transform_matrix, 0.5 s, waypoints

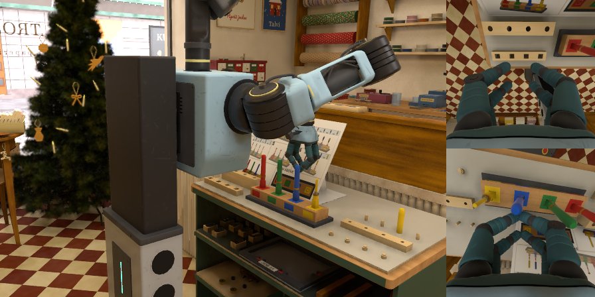R 420 -32 156, 0 0 -100, -16 99 0, 0, tips 18 -7 129, 19 4 127, -19 7 129, -19 -6 129. L 371 281 194, 0 -1 -100, 0 -100 1, 30, tips 18 23 131, 19 -23 131, -19 -23 131, -19 23 131. Base. Camera -482 -801 481, 59 77 -23, 79 -61 1
right matrix: -0.987 -0.159 0.002 0.420 -0.159 0.987 -0.001 -0.032 -0.002 -0.002 -1.000 0.156; gripper: 0.000; thumb: 0.018 -0.007 0.129; index: 0.019 0.004 0.127; middle: -0.019 0.007 0.129; ring: -0.019 -0.006 0.129
left matrix: 1.000 0.003 -0.001 0.371 0.003 -1.000 -0.007 0.281 -0.001 0.007 -1.000 0.194; gripper: 0.030; thumb: 0.018 0.023 0.131; index: 0.019 -0.023 0.131; middle: -0.019 -0.023 0.131; ring: -0.019 0.023 0.131
base: 0.000 0.000 0.000

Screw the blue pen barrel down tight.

right matrix: -0.996 -0.092 0.001 0.418 -0.092 0.996 -0.002 -0.032 -0.001 -0.002 -1.000 0.156; gripper: 0.012; thumb: 0.019 -0.015 0.132; index: 0.019 0.013 0.131; middle: -0.019 0.013 0.131; ring: -0.019 -0.013 0.131
left matrix: 1.000 0.000 -0.001 0.371 0.000 -1.000 0.000 0.281 -0.001 0.000 -1.000 0.195; gripper: 0.031; thumb: 0.018 0.025 0.131; middle: -0.019 -0.022 0.131
